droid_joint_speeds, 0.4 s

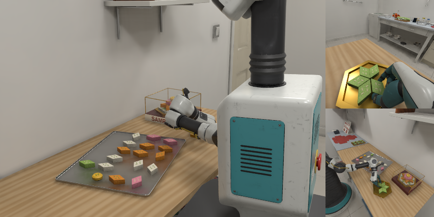R joints 36 38 52 -16 -98 141, 398 -703 23, 20 -48 -86, -92 -40 2, 17, tips 15 24 124, 15 68 125, 7 44 67, -10 41 59, -21 41 54. Torso joints 315. Base. Camera -116 653 610, 45 -84 -32, -88 -47 -2

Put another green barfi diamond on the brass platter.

[0.02, 0.00, -0.03, -0.01, 0.02, 0.00, 0.80, -0.001, -0.021, 0.003, -0.002, 0.021, 0.003, 0.000, 0.000, 0.000, 0.000, 0.001, -0.001, 0.000, 0.000, 0.000, 0.000, 0.000, 0.000, 0.000]
